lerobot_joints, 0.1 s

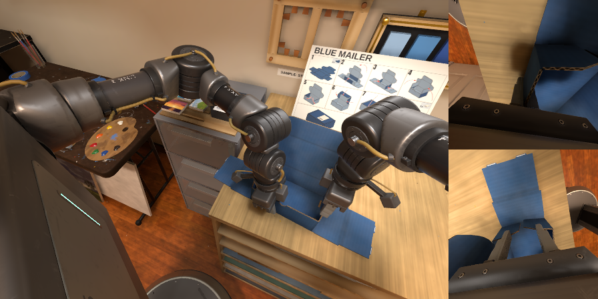R joints 100 8 -116 82 -67 13 56, 570 -98 58, 1 0 -100, -95 -31 -1, 52. L joints 83 10 -100 100 -67 -13 106, 476 2 -4, 9 -23 -97, 94 33 1, 3. Torso joints 763. Base. Camera 205 -134 584, 39 52 -76, 77 -63 -3
{"right_j1.pos": 100.0, "right_j2.pos": 8.0, "right_j3.pos": -115.6, "right_j4.pos": 81.5, "right_j5.pos": -67.3, "right_j6.pos": 12.8, "right_j7.pos": 55.8, "right_grip.pos": 47, "left_j1.pos": 82.9, "left_j2.pos": 9.9, "left_j3.pos": -100.0, "left_j4.pos": 99.7, "left_j5.pos": -66.6, "left_j6.pos": -13.4, "left_j7.pos": 106.0, "left_grip.pos": 2, "t1.pos": 762.5, "forward.pos": 0.0, "left.pos": 0.0, "turn_left.pos": 0.0}

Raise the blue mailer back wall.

{"right_j1.pos": 99.1, "right_j2.pos": 7.6, "right_j3.pos": -116.1, "right_j4.pos": 80.6, "right_j5.pos": -67.0, "right_j6.pos": 12.8, "right_j7.pos": 55.3, "right_grip.pos": 48, "left_j1.pos": 82.8, "left_j2.pos": 10.1, "left_j3.pos": -99.8, "left_j4.pos": 99.1, "left_j5.pos": -66.6, "left_j6.pos": -12.7, "left_j7.pos": 105.9, "left_grip.pos": 23, "t1.pos": 761.4, "forward.pos": -0.1, "left.pos": 0.0, "turn_left.pos": 0.0}
